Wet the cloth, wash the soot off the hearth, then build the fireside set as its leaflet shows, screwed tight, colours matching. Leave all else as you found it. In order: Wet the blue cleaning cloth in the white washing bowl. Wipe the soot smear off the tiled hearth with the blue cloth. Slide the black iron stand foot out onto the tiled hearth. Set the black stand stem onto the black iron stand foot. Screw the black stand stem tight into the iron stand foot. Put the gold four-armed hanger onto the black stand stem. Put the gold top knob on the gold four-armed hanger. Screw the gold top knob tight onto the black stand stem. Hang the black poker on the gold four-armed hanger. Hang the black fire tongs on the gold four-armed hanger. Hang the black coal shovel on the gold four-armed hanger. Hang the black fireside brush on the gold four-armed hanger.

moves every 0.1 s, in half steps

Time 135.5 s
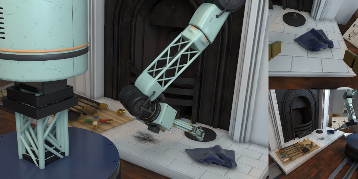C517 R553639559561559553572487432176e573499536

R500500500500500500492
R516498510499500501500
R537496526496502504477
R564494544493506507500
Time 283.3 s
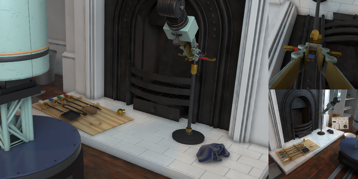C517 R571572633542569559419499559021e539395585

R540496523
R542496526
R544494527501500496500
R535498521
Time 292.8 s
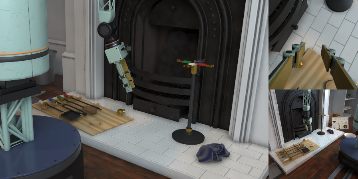C517 R494631690541591498481506402052e455435671

R448566541493460470500
R446568539496460470500
R445568541499458470500
R442568541502458470500
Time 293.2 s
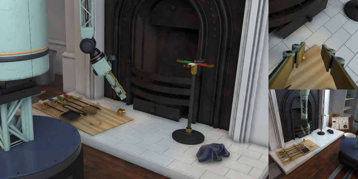C517 R482646699557582508511501401052e433457676

R443568539503460472503
R452558534504464476503
R463544525506472480503
R480522514506484489500
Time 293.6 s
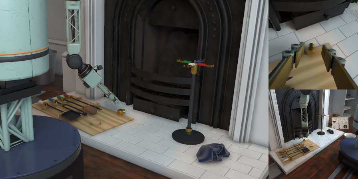C517 R473657705566572522533498405055e416477675

R493508501
R500500500
hold
hold
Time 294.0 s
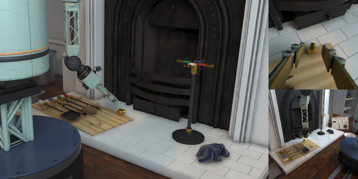C517 R473657705567571524534500406055e415480675

hold
R508514503
R516530507500502500497
R523546509501506501500
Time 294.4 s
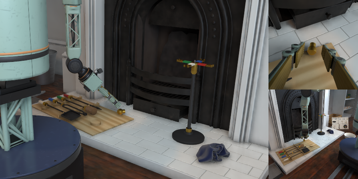C517 R475662706567571523533499405053e416483674

R525552511503506500500
R523550509
R517542509
R511530506
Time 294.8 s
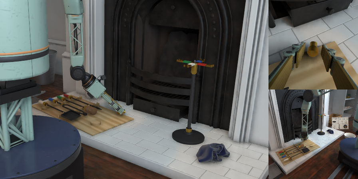C517 R480672708568571521530500404052e419495669

R506522503501498501500
R503510503
hold
hold
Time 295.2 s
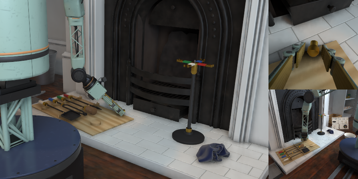C517 R480674708567571521530500405052e420498668

R500500500500500500460
R500500500500500500460
R500500500500500500460
hold
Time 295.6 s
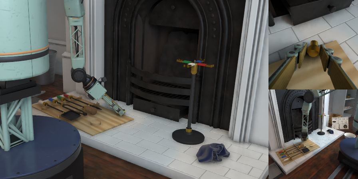C517 R480674708567571521530500405035e420498668

R500500500500500500460
hold
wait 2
R496476499
R494454497
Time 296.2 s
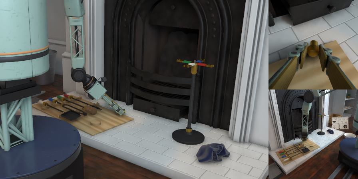C517 R480672708567571522531501405034e420496669

R493442499
R492446497
R492444497
R493448499499504499500
